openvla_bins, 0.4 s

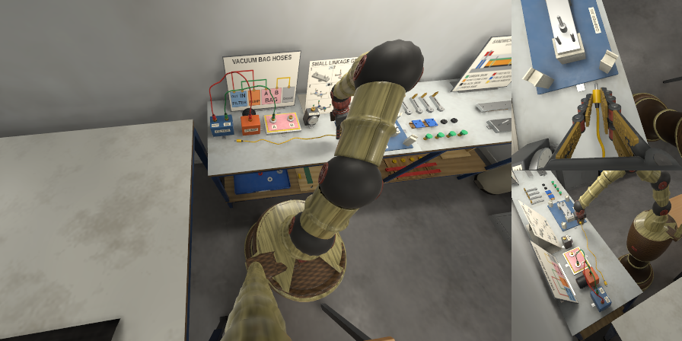R 467 -202 942, 38 47 80, -10 88 -47, 16. Camera 866, 0 -42 -91

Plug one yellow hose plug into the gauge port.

134 100 105 162 110 171 1
